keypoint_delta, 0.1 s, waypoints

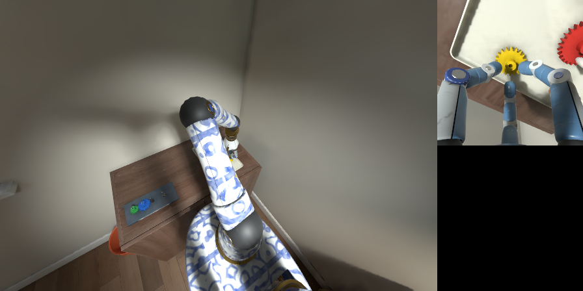R 65 704 545, 0 100 -1, -63 0 78, 27, tips 0 -21 146, 18 11 147, -18 10 146. Base. Camera 755, 0 75 66, 100 0 0

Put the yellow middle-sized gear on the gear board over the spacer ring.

R500506501497500501503500494t500501500i500500500m501499500 B500500500
